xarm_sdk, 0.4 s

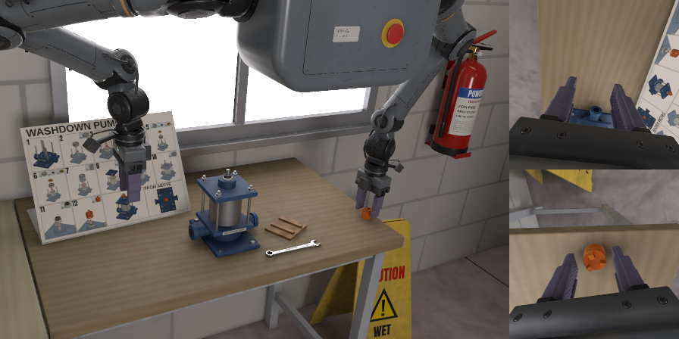R 290 -459 808, 0 1 -100, -99 -15 0, 50. L 312 269 987, 0 0 -100, 100 0 0, 50. Base. Camera -747 577 1570, 78 -47 -42, -48 -87 9
right.set_servo_cartesian([289.9, -459.2, 807.8, -180.0, 0.4, -81.2])
right.set_gripper_position(456)
left.set_servo_cartesian([312.4, 269.3, 987.4, 180.0, 0.0, 89.9])
left.set_gripper_position(451)
base.move(0.0, 0.0, 0.0)

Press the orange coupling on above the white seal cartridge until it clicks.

right.set_servo_cartesian([290.3, -459.1, 798.8, -179.9, 0.3, -81.2])
left.set_servo_cartesian([312.5, 269.3, 987.7, 180.0, 0.0, 89.9])
